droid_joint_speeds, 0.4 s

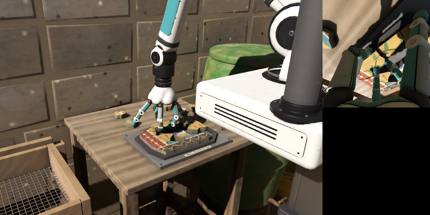R joints -9 40 119 1 20 -163, 493 70 43, 0 0 -100, -99 15 0, 41, tips 0 -28 147, 107 -34 135, 18 23 147, -16 23 147, -102 -33 138. Torso joints 790. Base. Camera -282 618 488, 76 -53 -37, -57 -82 1

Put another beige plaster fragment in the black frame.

[0.00, 0.03, -0.01, -0.01, -0.01, -0.02, 0.84, 0.000, 0.000, 0.000, 0.000, 0.000, 0.000, 0.000, 0.000, 0.000, 0.000, 0.000, 0.000, 0.000, 0.000, 0.000, 0.000, 0.000, 0.000, 0.000]
